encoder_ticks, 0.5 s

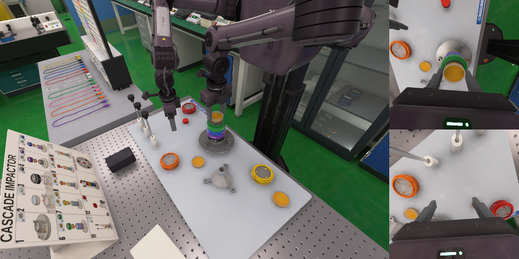R joints 106 25 -126 96 -59 11 5, 490 -128 103, 0 0 -100, -43 -90 0, 89. L joints 110 16 -111 117 -68 11 97, 364 21 170, 0 0 -100, -100 3 0, 54. Torso joints 761. Base. Camera 728 465 652, -36 -62 -70, -82 56 -7
3252,2329,610,3140,1377,2176,2110,89,3303,2232,783,3374,1276,2169,3152,54,761,0,0,2048

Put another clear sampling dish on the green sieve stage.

3253,2329,610,3142,1377,2176,2111,89,3299,2232,782,3373,1279,2165,3150,44,761,0,0,2048
